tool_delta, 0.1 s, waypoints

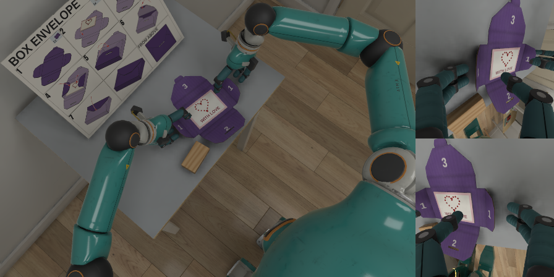R 59 907 444, -26 94 -21, 72 33 61, 73, tips 0 -45 145, 12 45 147, -12 45 147. L -79 910 316, 45 80 39, 61 -60 52, 53, tips 0 36 145, 12 -34 147, -12 -34 146. Base. Camera 1748, 0 96 29, 100 0 0

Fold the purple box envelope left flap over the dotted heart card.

R506497511466500501501t500500500i500500499m500499500 L500502503500500500501m500499500 B500500500
